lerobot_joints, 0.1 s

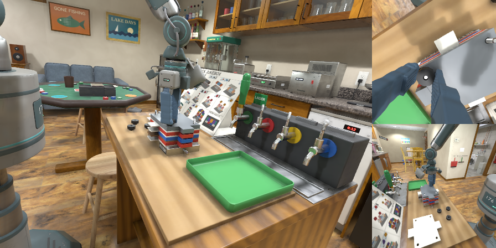R joints 33 45 97 0 37 17, 520 -314 119, 1 0 -100, 77 64 1, 28. Torso joints 258. Camera 228 -828 295, 53 79 -30, 84 -53 10
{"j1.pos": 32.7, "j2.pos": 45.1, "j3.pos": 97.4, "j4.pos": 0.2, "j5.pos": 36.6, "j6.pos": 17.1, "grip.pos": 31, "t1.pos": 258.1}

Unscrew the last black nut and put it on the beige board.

{"j1.pos": 32.5, "j2.pos": 44.5, "j3.pos": 98.7, "j4.pos": -0.4, "j5.pos": 36.3, "j6.pos": -12.2, "grip.pos": 2, "t1.pos": 258.1}
